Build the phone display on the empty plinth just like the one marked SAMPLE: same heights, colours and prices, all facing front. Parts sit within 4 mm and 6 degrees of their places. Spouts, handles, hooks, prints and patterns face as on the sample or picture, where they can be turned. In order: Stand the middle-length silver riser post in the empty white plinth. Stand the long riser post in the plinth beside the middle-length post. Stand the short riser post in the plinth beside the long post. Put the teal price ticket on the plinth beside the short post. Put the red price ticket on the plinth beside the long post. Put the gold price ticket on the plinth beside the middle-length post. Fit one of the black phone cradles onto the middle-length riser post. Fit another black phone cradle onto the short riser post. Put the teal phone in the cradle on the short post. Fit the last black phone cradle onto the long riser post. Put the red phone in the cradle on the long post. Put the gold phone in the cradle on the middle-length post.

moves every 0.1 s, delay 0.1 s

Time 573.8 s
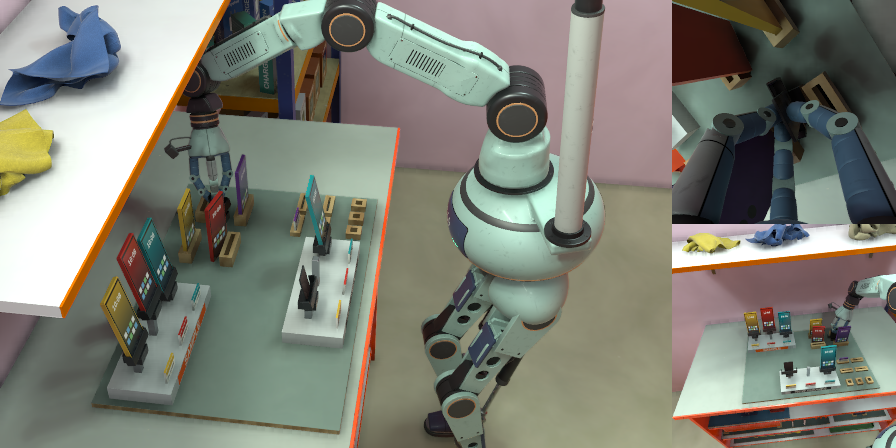C539 R433783630509592461481540590000t500494646i509505647m494503646e505688644

Ri464479465
Ri465479466
hold
hold
R500489500
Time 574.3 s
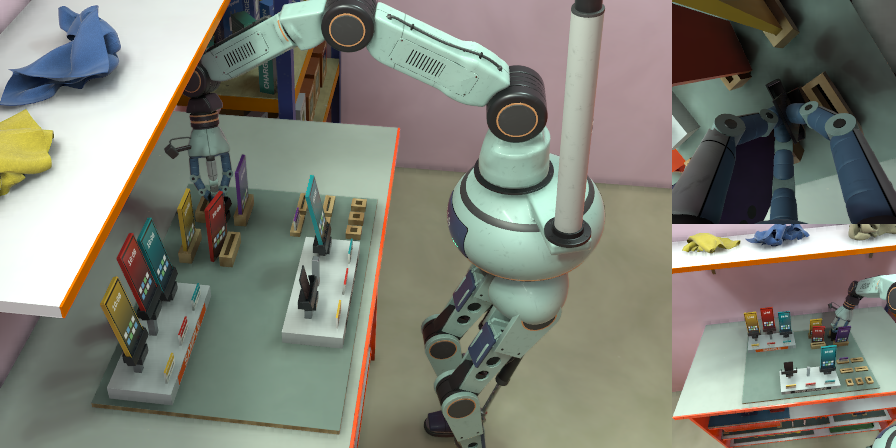C539 R433783630509592461481540590000t500495646i508505646m495503646e505688644

R500477500
R499465500
R499457498498499500500
R499449496496498501500
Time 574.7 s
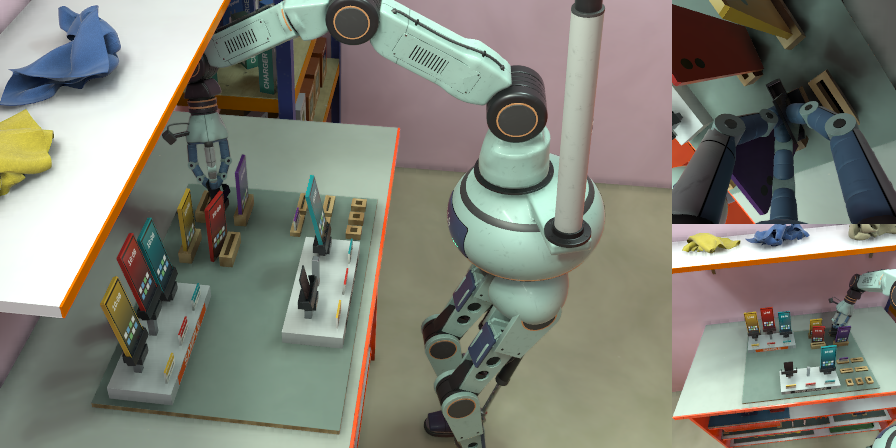C539 R433769630508591460481540589000t500495646i508505646m495503646e508682644

R499447493493497502500
R501451487489497502500
R505459480487497503500
R513470471487497504500
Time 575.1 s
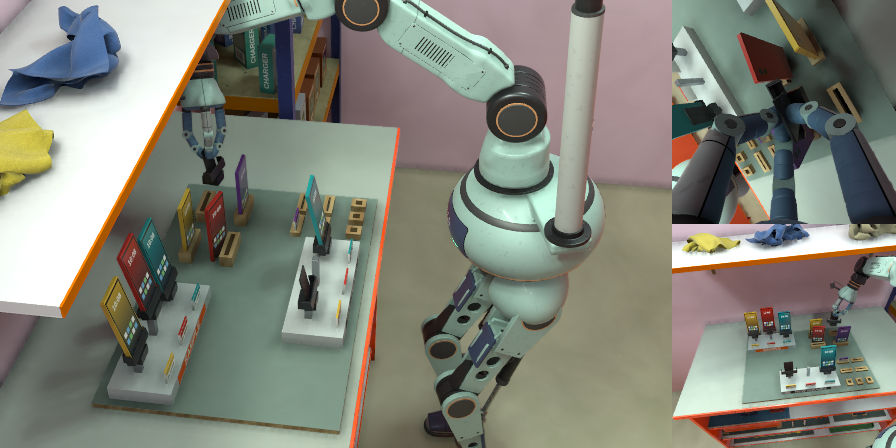C539 R433748624507585448475552582000t500495646i508505646m495503646e513675644

R522483464488499503500
R530494460491501502500
R534501460496502502500
R536505459499502501500
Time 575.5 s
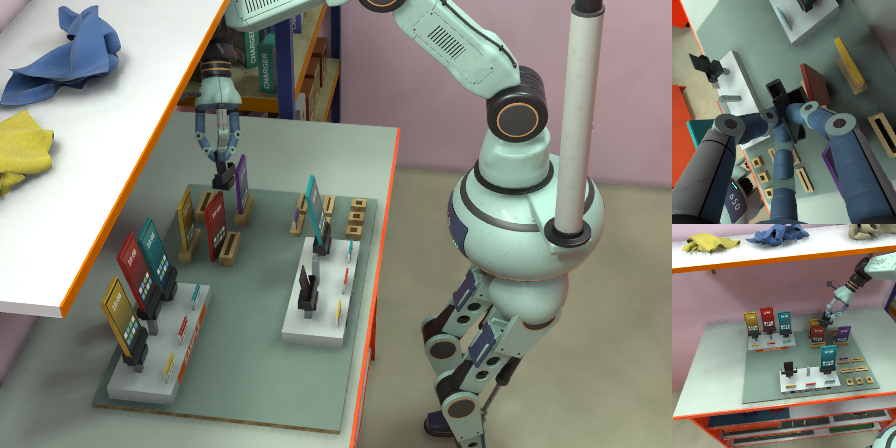C539 R445744607503579438473560575000t500495646i508505646m495503646e523662638

R536506459502502500500
R535505458505501500500
R533503456507499500500
R533502455510497499500
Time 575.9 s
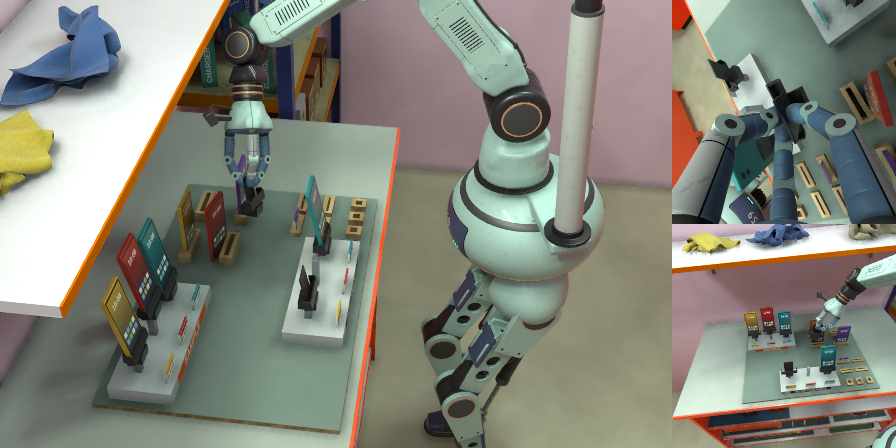C539 R460746588501582443474555579000t500495646i508505646m495503646e535653630

R534501457512495498500
R540502464512494497500
R544506474511494497500
R540514485508495497500
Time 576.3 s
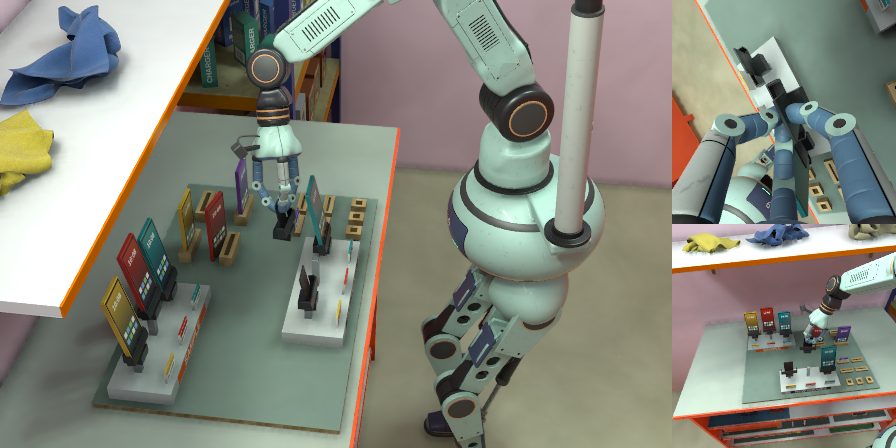C539 R477748573508591459469542585000t500495646i508505646m495503646e544648622

R531520493505497498500
R518521497503499498500
R508517499
R502511500
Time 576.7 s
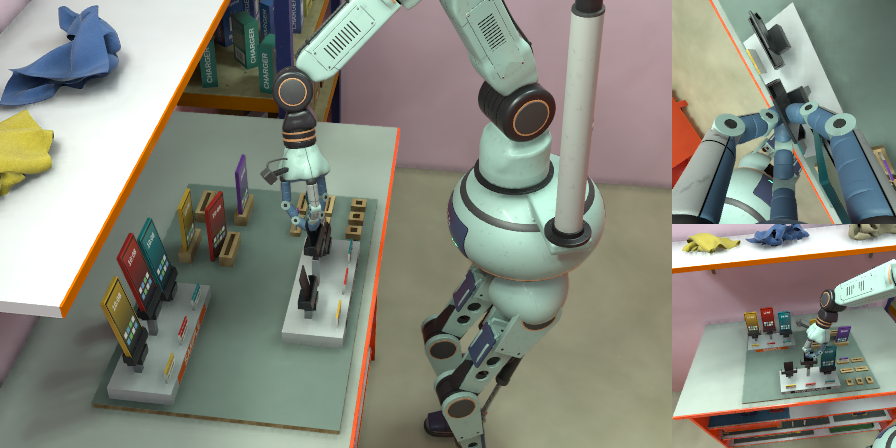C539 R486756571511592464468538587000t500495646i508505646m495503646e545648620

hold
hold
hold
R500502500
R500504500
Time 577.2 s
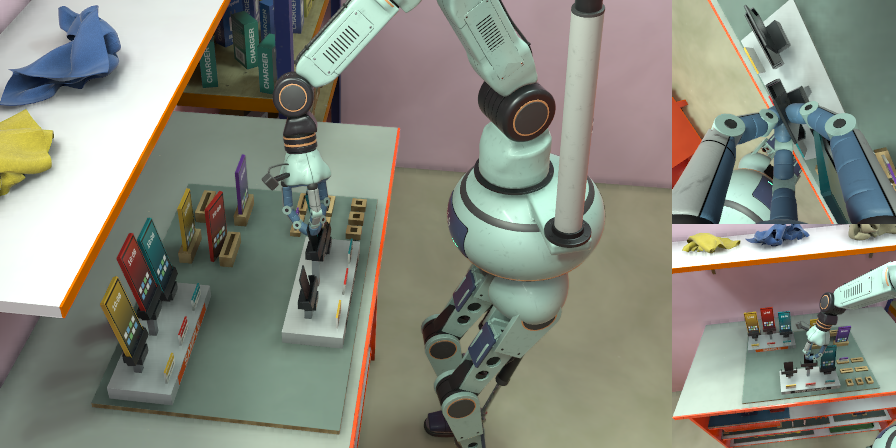C539 R486757571511592464468538587000t500495646i508505646m495503646e544648620

R500504500500499500500
R500504500
R500503500
R500503500
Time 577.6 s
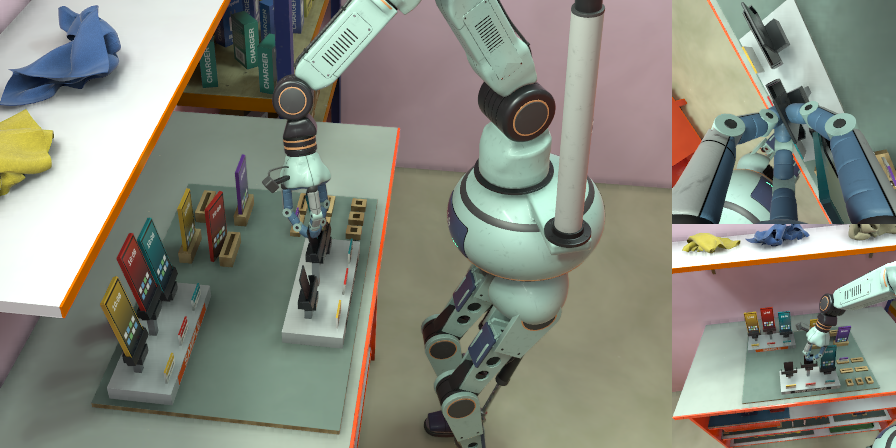C539 R486759571512592464467538586000t500495646i508505646m495503646e543649619

R500503500
R500503500
hold
hold
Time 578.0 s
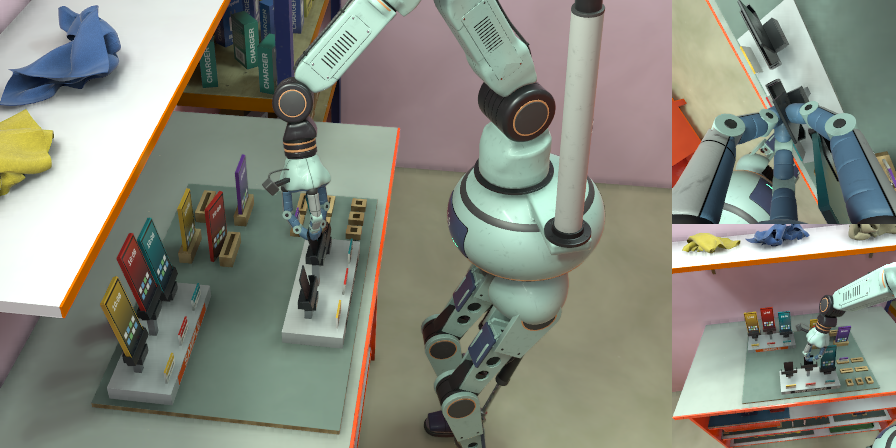C539 R486760571512592464467538586000t500495646i508505646m495503646e543649619

hold
R501504500
R501508500
R501509500
R501509500
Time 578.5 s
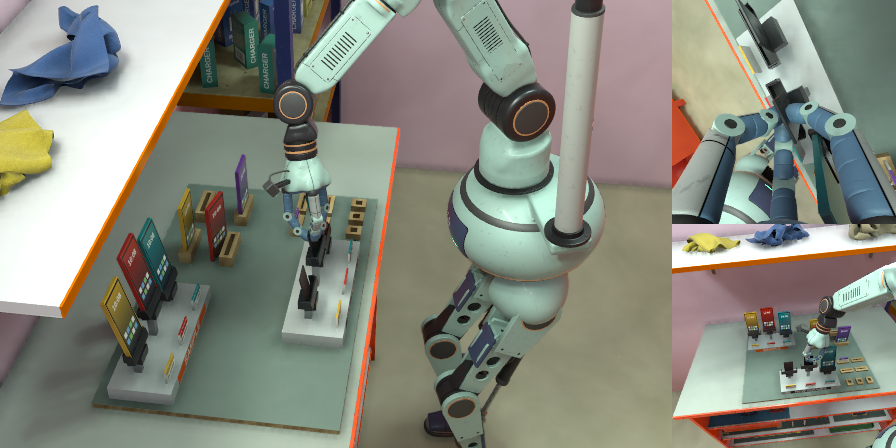C539 R486762571512592464467538586000t500494646i508505646m495503646e542649619

hold
R501505499501500500500
hold
R501503500500500500500
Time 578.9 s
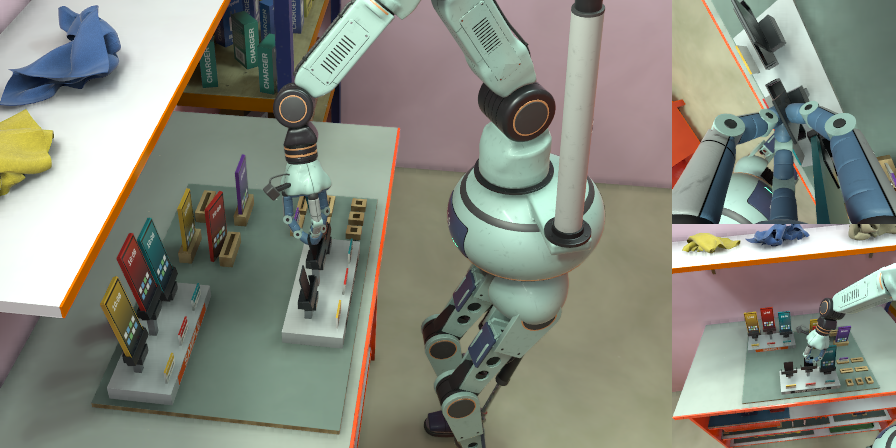C539 R487763571511593464467538587000t500494646i508505646m495503646e541650619

hold
hold
R500502500
R499501500
hold
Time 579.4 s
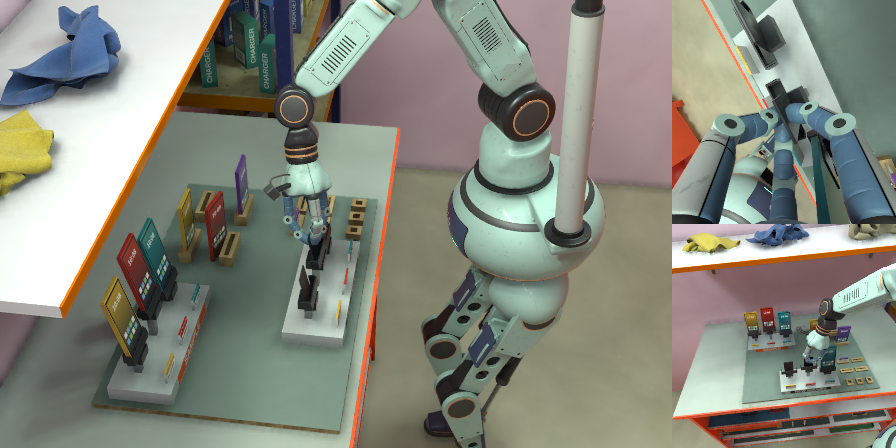C539 R486763571511593464467538586000t500494646i508505646m495503646e541650619

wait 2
R500500500t500516491i480488486m519489486
Rt500499500i499500500m501500500
R500500500t500498500i502501500m498501500
Rt500496500i503502500m497502500
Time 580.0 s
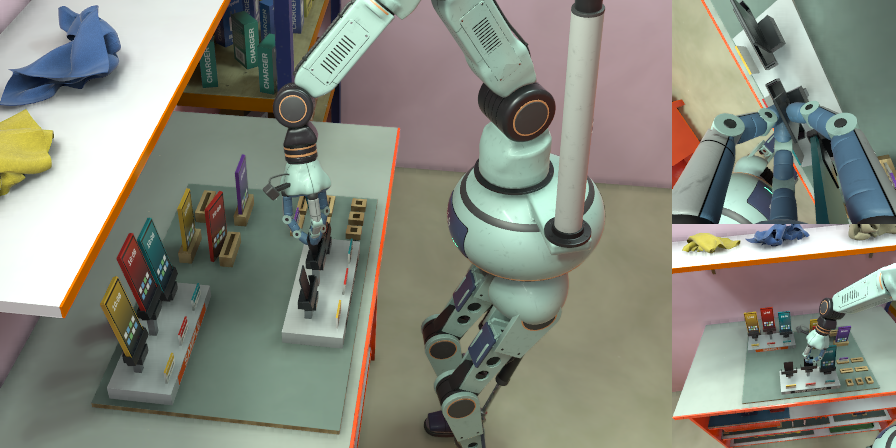C539 R486763572511593464467538586002t500492646i510506647m493503647e541650619

Rt500492499i506504499m493505499
Rt500492500i507504499m493505500
Ri504502500
Rt500497501i501500501
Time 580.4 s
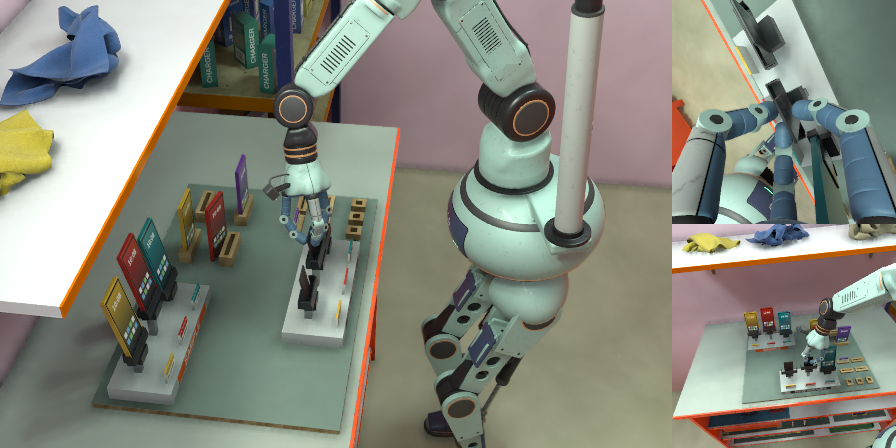C539 R486763571511593464467538586018t500484646i516510646m486508646e541650619

R500498500t500493500i504502500m494504500
R498489501t500493500i504502500
R496480501
R496478500500500501500
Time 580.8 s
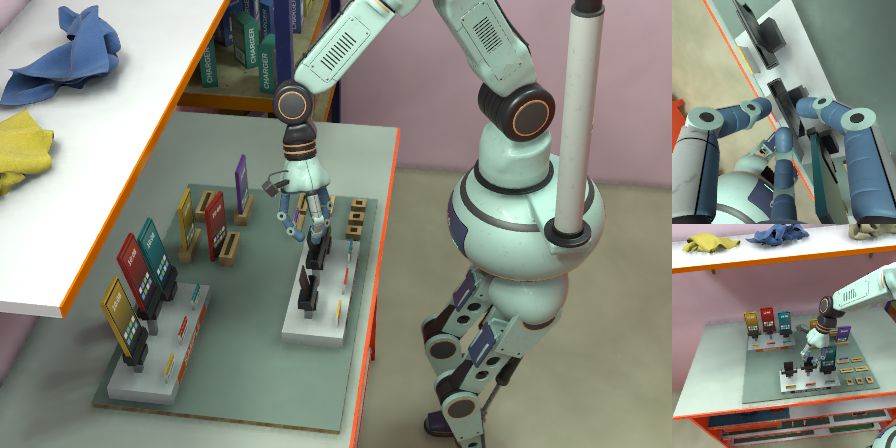C539 R485757572511593464467538586030t500477646i520512647m481511646e543649620

R496479500499499502500
R496476501498496504500
R494472502497493508500
R487473508496491511500
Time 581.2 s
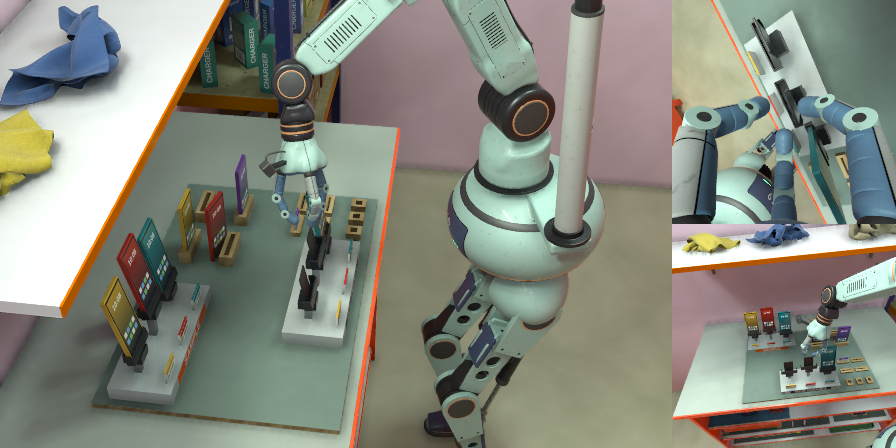C539 R483748572507592462459537583031t500476646i520512647m480512646e549645622

R478477516495490513500
R469485524494489513500
R463494528493488513500
R459502530493488513500
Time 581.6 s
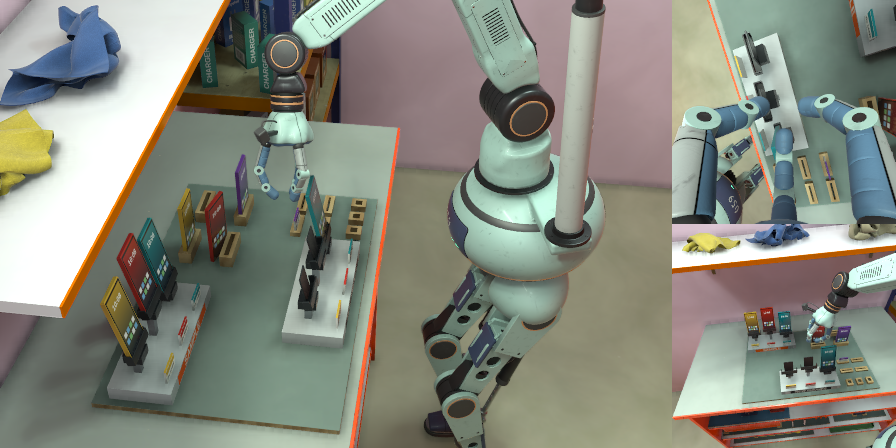C539 R469741583495588453437534570031t500476646i520512647m480512646e548645627

R458507532494488514500
R458511532494489515500
R458514532494489515500
R459519530495489515500
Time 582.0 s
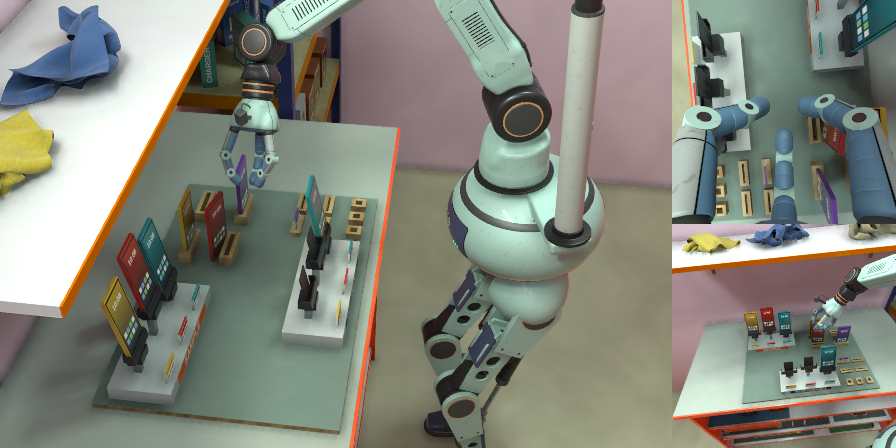C539 R452745595487582445422526557031t500476646i520512647m480512646e536651632

R462522526495489515500
R468524519496490516500
R476524513497491516500
R486518507497493514500
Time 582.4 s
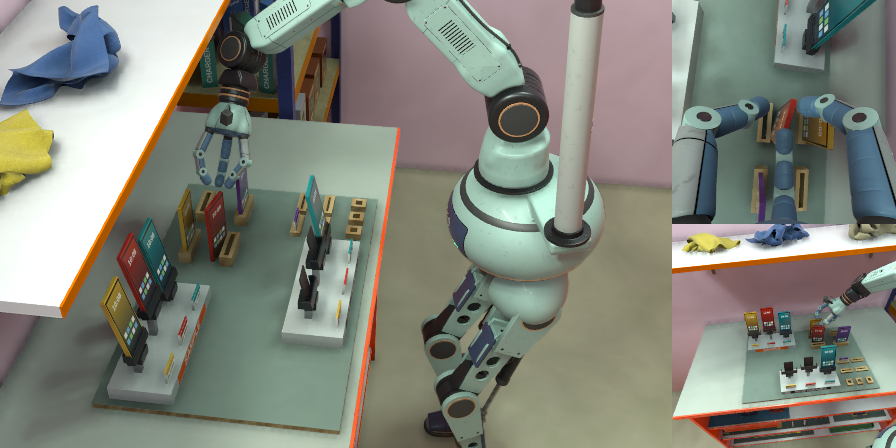C539 R438755603479575437410510543031t500476646i520512647m480512646e524661637

R494511503497494511500
R498505501498495507500
R500502500499497505500
hold
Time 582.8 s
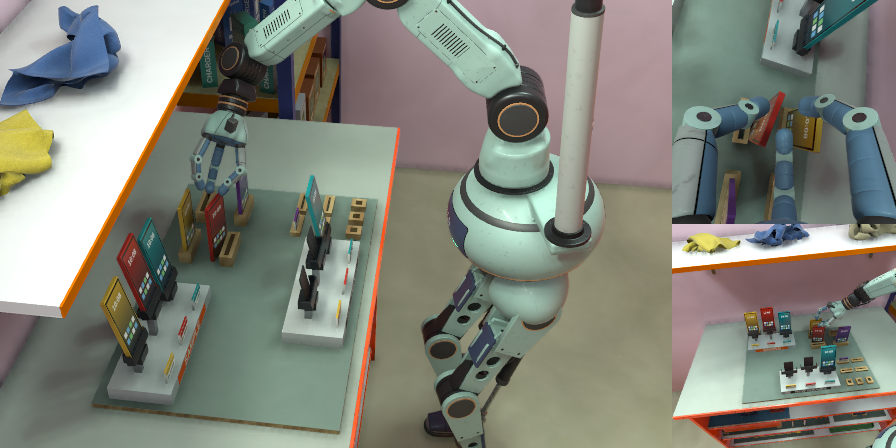C539 R436758604475570433407500536031t500476646i520512647m480512646e522663639

R500500499500499501500
hold
R500500500
R500501500
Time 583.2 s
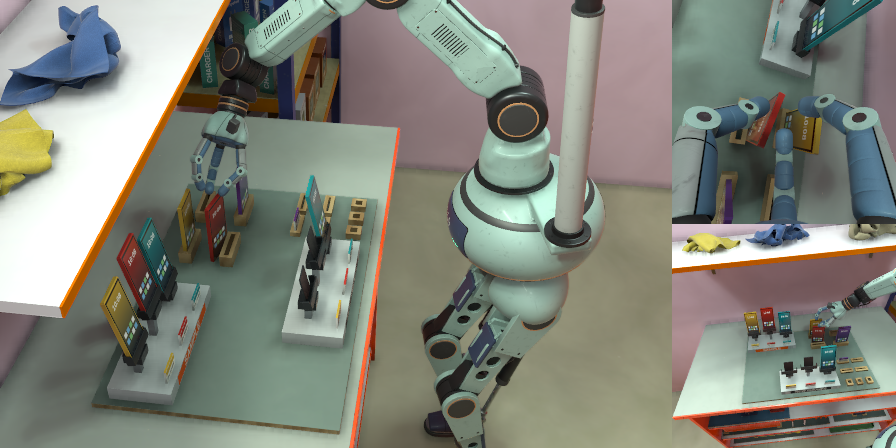C539 R436758604475570433406499535031t500476646i520512647m480512646e522663639

R500508500
R500517500
R500520500
R500520500
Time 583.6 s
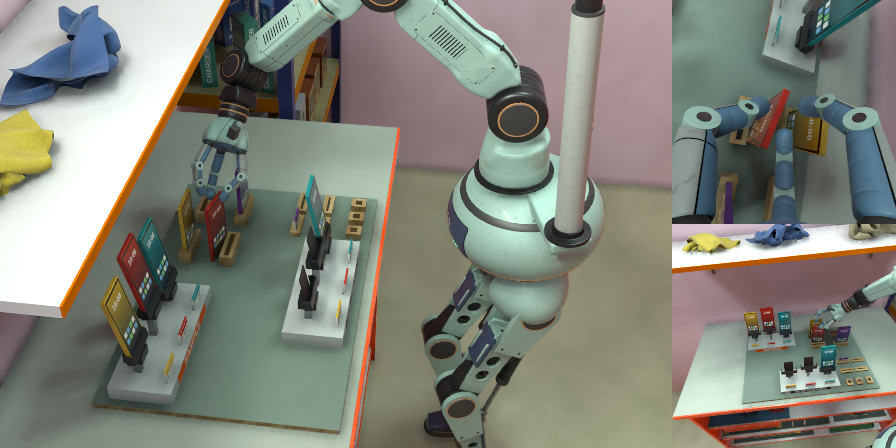C539 R436763604475570433406499535031t500476646i520512647m480512646e520666639

R501517500
R501513500
hold
R500502500
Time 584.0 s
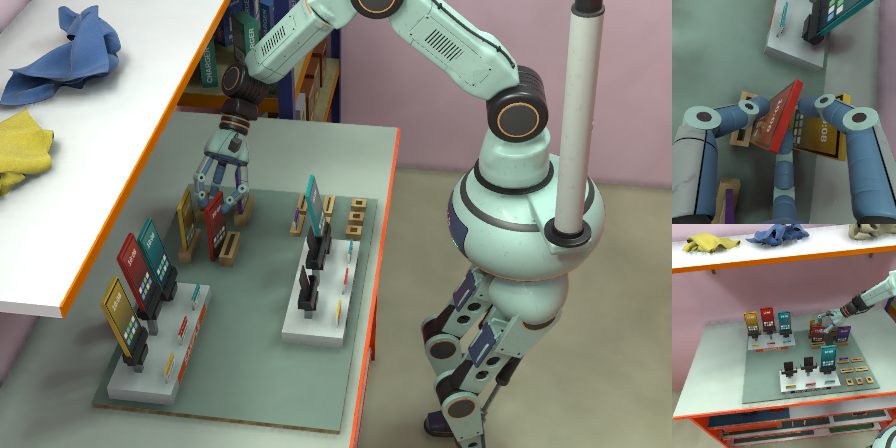C539 R436769604475570433406499535031t500476646i520512647m480512646e517668639

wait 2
Rt500509500i492495500m508495501
Rt500512501i491495500
Rt500513500i491495500m508495500
Rt500508500
